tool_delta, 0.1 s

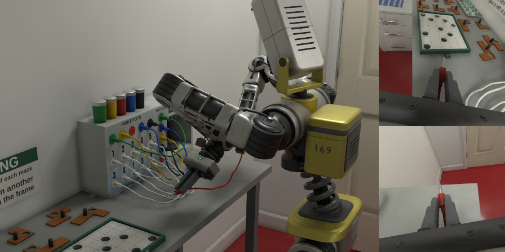R 208 665 1789, 18 57 80, 95 10 -29, 12. L -28 652 1398, -64 58 -51, -62 -1 78, 12. Base. Camera 756, 0 31 95, 100 0 0

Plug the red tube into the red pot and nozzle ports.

R503488487519497499488 L514507481485500510488
